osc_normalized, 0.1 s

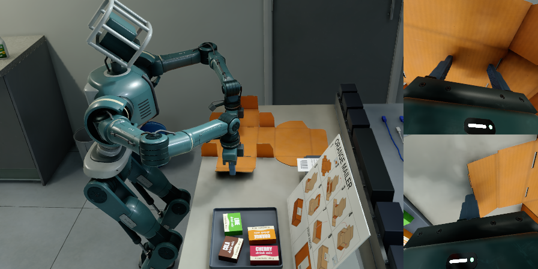R 464 -212 46, 1 5 -100, 3 100 6, 0. L 448 100 15, 1 0 -100, 3 100 0, 80. Base. Camera 597 -1464 1001, -15 83 -53, 99 13 -9

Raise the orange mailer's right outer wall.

[0.004, 0.052, 0.049, 0.027, 0.002, 0.006, 0.99, 0.000, 0.000, 0.000, 0.000, 0.000, 0.000, -0.46, 0.000, 0.000, 0.000]
